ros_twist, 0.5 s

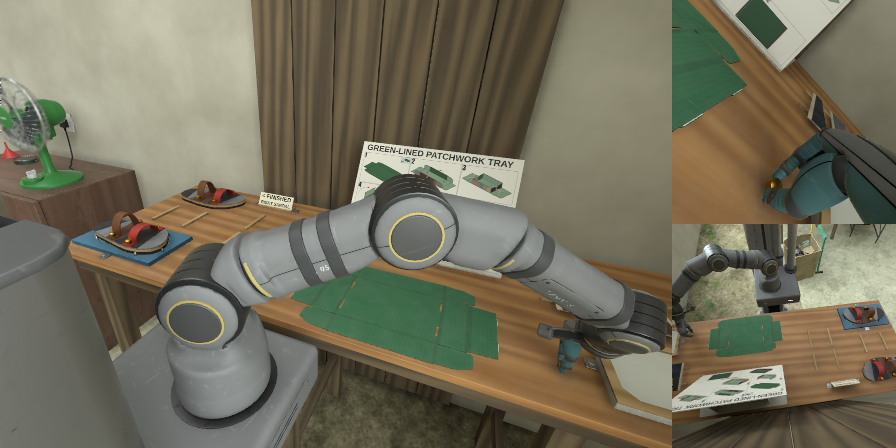R 334 -500 16, 0 -1 -100, 99 -12 0, 3, tips 13 28 104, 14 50 106, 5 37 55. Base. Camera -203 -263 486, 84 31 -45, 36 -93 3

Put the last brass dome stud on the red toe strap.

twist: {linear: {x: 0.087, y: 0.134, z: 0.085}, angular: {x: 0.00, y: 0.00, z: 0.28}}
gripper: {position: 0.000}
thumb: {thumb_x: 0.001, thumb_y: 0.004, thumb_z: -0.003}
index: {index_x: 0.001, index_y: -0.004, index_z: -0.002}
middle: {middle_x: 0.000, middle_y: 0.002, middle_z: -0.003}
cmd_vel: {linear: {x: 0.000, y: 0.000}, angular: {z: 0.000}}
